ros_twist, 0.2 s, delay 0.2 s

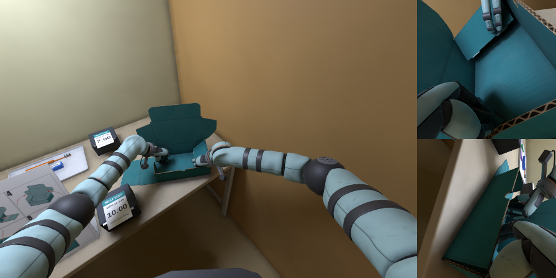R 562 -6 850, 47 -20 -86, 19 97 -13, 79, tips 13 -3 103, 18 89 103, 4 87 105. L 609 201 814, 6 9 -99, -59 81 4, 0, tips 10 -31 103, 17 -39 104, 4 -43 101. Base. Head -2 40. Camera 109 -2 1441, 72 -3 -69, -3 -100 0

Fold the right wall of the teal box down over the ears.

right_twist: {linear: {x: 0.084, y: -0.004, z: -0.004}, angular: {x: 0.00, y: 0.00, z: 0.47}}
right_gripper: {position: 0.080}
right_thumb: {thumb_x: -0.001, thumb_y: -0.007, thumb_z: 0.000}
right_index: {index_x: -0.001, index_y: -0.008, index_z: 0.006}
right_middle: {middle_x: 0.000, middle_y: 0.000, middle_z: 0.000}
left_twist: {linear: {x: 0.002, y: -0.001, z: -0.001}, angular: {x: 0.00, y: 0.00, z: 0.00}}
left_gripper: {position: 0.000}
left_thumb: {thumb_x: 0.000, thumb_y: 0.000, thumb_z: 0.000}
left_index: {index_x: 0.000, index_y: 0.000, index_z: 0.000}
left_middle: {middle_x: 0.000, middle_y: 0.000, middle_z: 0.000}
cmd_vel: {linear: {x: 0.000, y: 0.000}, angular: {z: 0.00}}
head: {pan: 0.00, tilt: 0.00}
